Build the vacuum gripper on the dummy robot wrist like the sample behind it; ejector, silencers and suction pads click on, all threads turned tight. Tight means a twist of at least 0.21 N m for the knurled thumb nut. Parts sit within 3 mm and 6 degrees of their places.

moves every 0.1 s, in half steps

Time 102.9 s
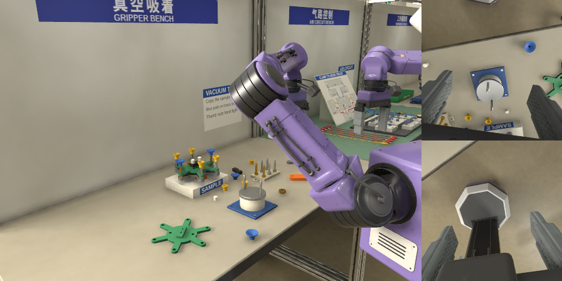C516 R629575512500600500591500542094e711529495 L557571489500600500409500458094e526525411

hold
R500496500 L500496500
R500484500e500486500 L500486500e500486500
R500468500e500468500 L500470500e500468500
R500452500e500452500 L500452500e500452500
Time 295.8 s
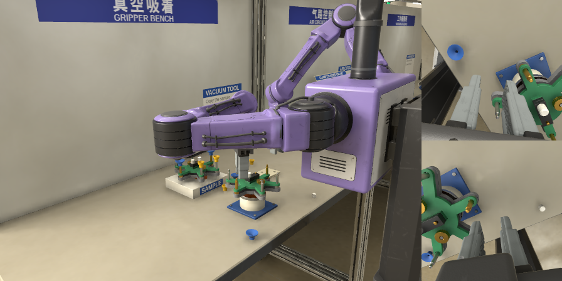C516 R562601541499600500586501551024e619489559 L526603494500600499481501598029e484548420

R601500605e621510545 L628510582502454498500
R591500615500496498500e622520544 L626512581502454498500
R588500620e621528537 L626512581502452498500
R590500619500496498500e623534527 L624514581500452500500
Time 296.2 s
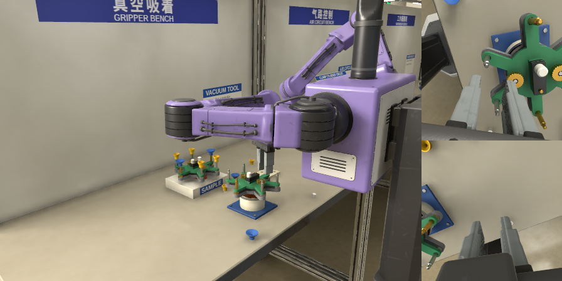C516 R575601557499600500585501552024e639491566 L544605506500600500460500591029e486546445

R595500616e625538518 L624518581500452500500
R585500593e619550518 L605520567500460498500
R564502564e605568528 L574520548502472498500
R544502534500496498500e601606545 L545516530502482498500
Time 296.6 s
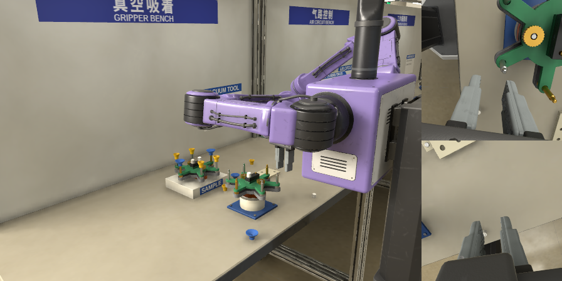C516 R589600573499600499584501554024e658499569 L563608518500600499439500579029e495544466

R529502516499496496500e607670563 L527514520502488498500
R525500519502498498500e604722558 L523514517500490498500
R527500526e588724537 L523514517500490500500
R530502533e561698513 L527514518500490500500
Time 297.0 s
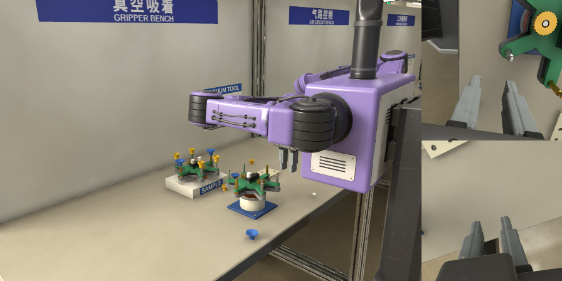C516 R593600576499600499584501555024e675528578 L566611520500600500434501575029e499545471

R529502528e539662498 L525514517500490500500
R526502522e523646486 L523512515500490500500
R541500527e523654466 L534524521500484500500
R573500544502498498500e542650437 L559546539502472500500
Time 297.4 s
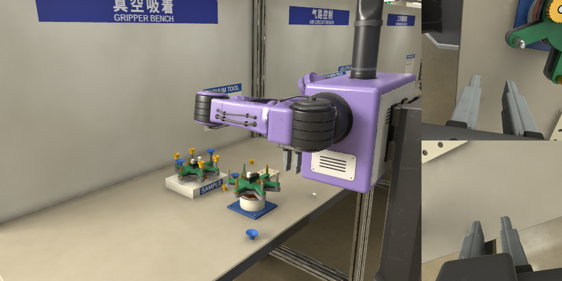C516 R597600580499600499583501555024e681554577 L571614523500600500429501571029e502545475

R609502557e557628410 L585568554502462500500
R636504563e569590394 L599580563500456500500e593552574
R650502555500500498500e574554387 L603586566500456500500e600560568
R653500542501498496500e573526384 L598588561502456500500e602562558
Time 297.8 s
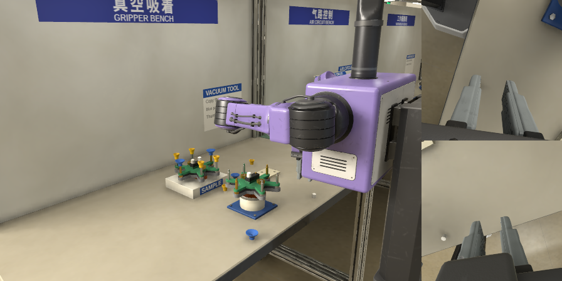C516 R614600588498600499583502556024e690573562 L584624532500600499417501555029e515552486

R648498543e567502395 L579584551502460498500e591554543
R641498558e550492416 L556576536502466498500e570546529
R634500575501498496500e536484442 L532558521502476498500e542534513
R627500586e524482464 L514536511
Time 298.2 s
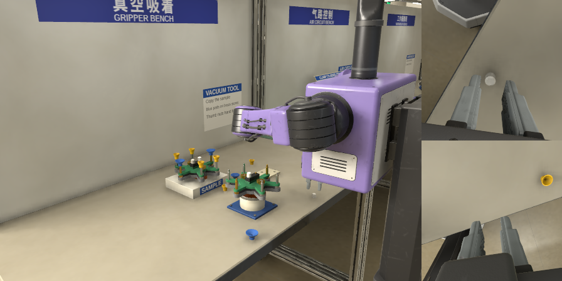C516 R639600598499600500582501557024e699573547 L595638539500600500407500537029e528560492

R623500587501496496500e517484477 L505516505
R619498586e510484490
R607498575e507486497
R589498563500498498500
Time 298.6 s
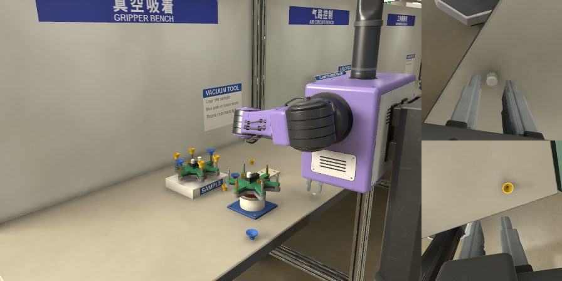C516 R657600611499600500581501558024e701571544 L595639539501600500406501535029e529561492

R562500545
R537500526
hold
R505498503
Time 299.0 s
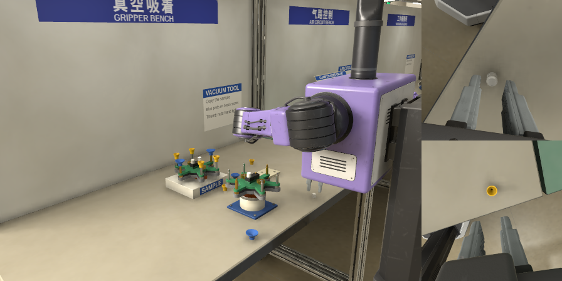C516 R663600615500600499581500559024e701570545 L595639539501600500407501535029e529561492

hold
hold
L500516500
L500532500
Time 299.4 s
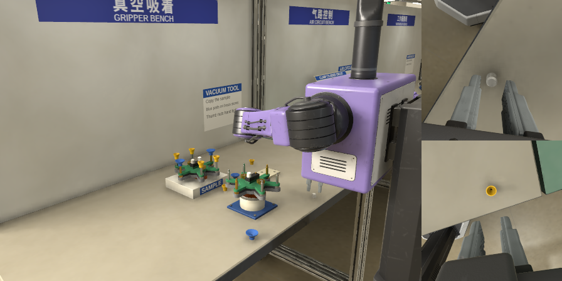C516 R663600615500600500581500559024e701570545 L595640539501600500407500536029e529561492

L500540498
L500534498
L500522498
hold
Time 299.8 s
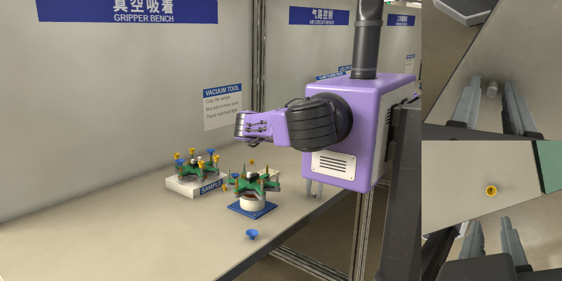C516 R663600615500600500581500559024e701570545 L595645539501600500407500535029e530564492

hold
L500500500500500500471
hold
hold
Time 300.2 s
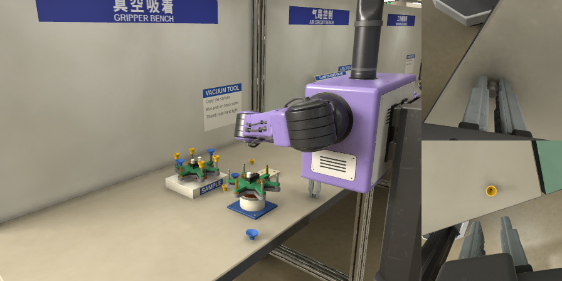C516 R663600615500600500581500559024e701570545 L595645539501600500407501535014e531564492

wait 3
L498478500e492492498
L492454498e484478499
L469428494e461462492
L442414486e437448481
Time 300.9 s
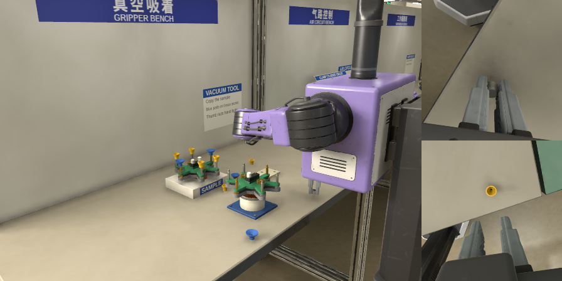C516 R663600615500600500581500559024e701570545 L595641539501600500407501536014e528561492

L417408479e419440469
L399408475e407440454
L392412471e409440446
L390412471e413444439
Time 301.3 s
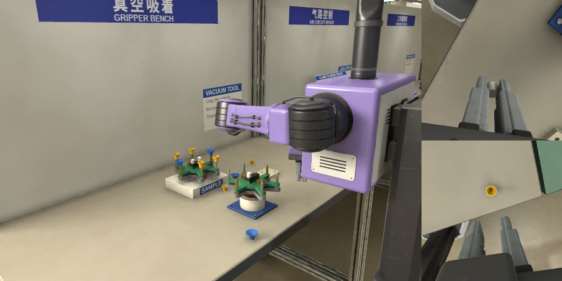C516 R663600615500600500581500559024e701570545 L582627536501600501407501535014e514552485

L388414471e416448430
L385416472e422452425
L381424471e427456420
L377434471e432464414
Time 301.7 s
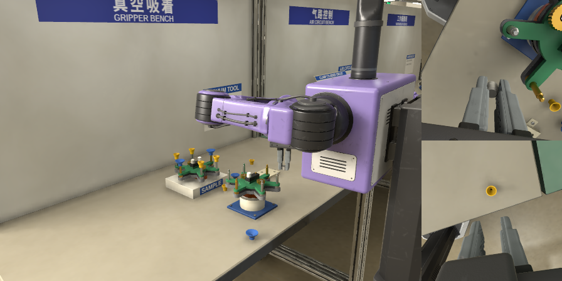C516 R663600615500600500581500559024e701571545 L562612531501600501407501535014e501544474

L374456468e435480409
L378480469e444496413
L401508474e459512430
L432528482e476518456
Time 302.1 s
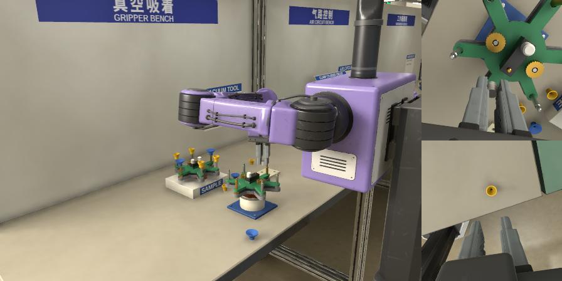C516 R663600615500600500581500559024e701570545 L543607527501600501406501535014e492542460

L465528491e488520479
L484518497500500502500
hold
hold
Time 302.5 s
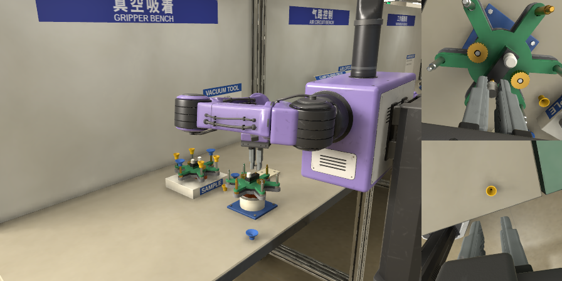C516 R663600615500600500581500559024e701570545 L539610526501600500407500536014e490545457

hold
hold
L500506500
L500512500
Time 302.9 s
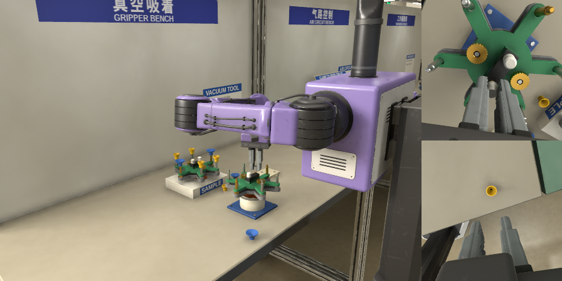C516 R663600615500600500581500559024e701570545 L539611525500600500407500536014e490545457

L500518500
L500520500
L500522500
L500524500
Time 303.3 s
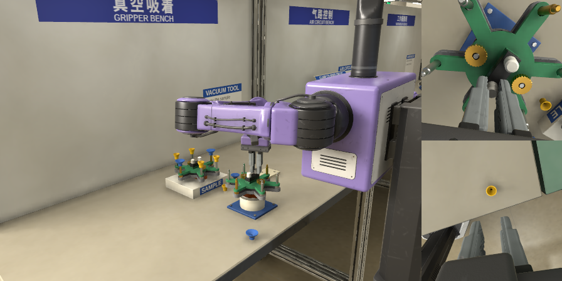C516 R663600615500600500581500559024e701570545 L539614526500600500407500535014e490546458

hold
hold
L500506498
L500498498
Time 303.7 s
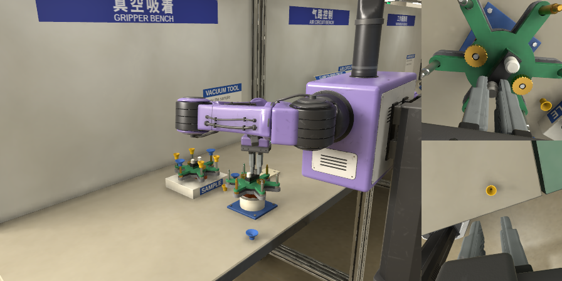C516 R663600615500600500581500559024e701570545 L539614526500600501407500535014e491547458

hold
hold
hold
hold
L500498498500500500510
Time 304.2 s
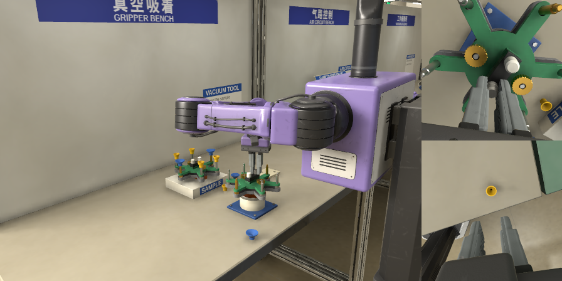C516 R663600615500600500581500559024e701570545 L539614526500600500407500535014e491546458

L500498498500500500509
hold
L500498500
L500486502e498500500
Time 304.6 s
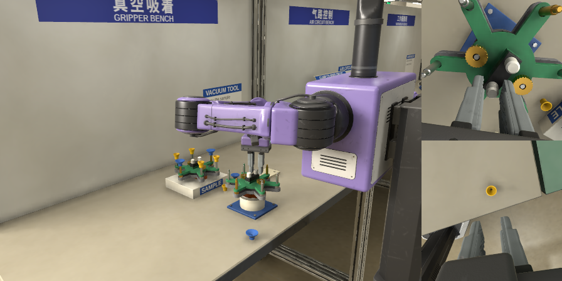C516 R663600615500600500581500559024e701570545 L539614525500600500407500535023e490546458

L500462502
L496440518500496500500
L492430549500492500500
L488444585500484500517e533470556
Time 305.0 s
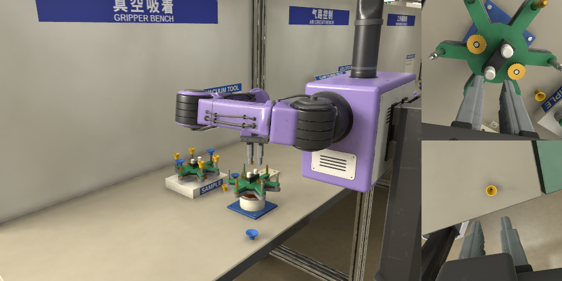C516 R663600615500600500581500559024e701570545 L538605529500600500406500533023e491542459

L484476617500476500500e547496577
L483514631500472500500e559522590
L483550633500470500500
L483582621500468500500
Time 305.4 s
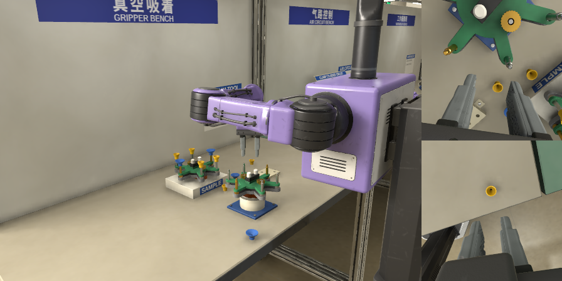C516 R663600615500600500581500559024e701570545 L536607549501600499402501519040e500543472

L484604607502468500500
L487618591502468500500e575572562
L489626575504468503500e576578557
L493620556502472502500e570572539
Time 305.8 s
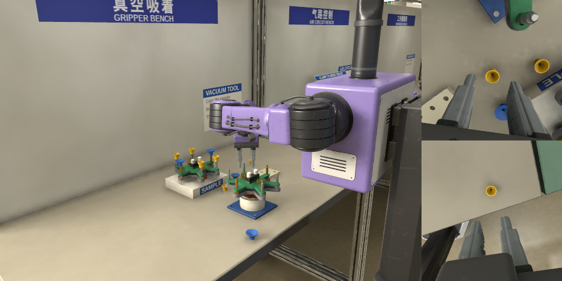C516 R663600615500600500581500559024e701570545 L533625564501600499400501501040e512553483

L495604534504478503500e553560529
L496574518504484501500
L499544506
L498522502502496500500
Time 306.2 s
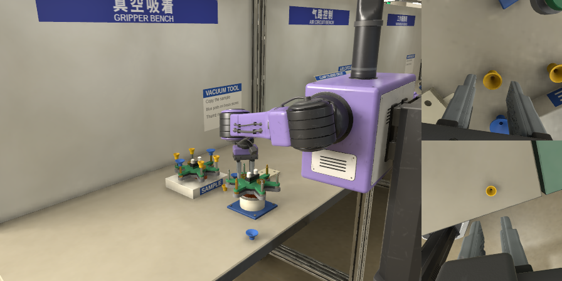C516 R663600615500600500581500559024e701570545 L533637567500600500400500493040e519561487

hold
hold
L500500500
L500502500
L500514500
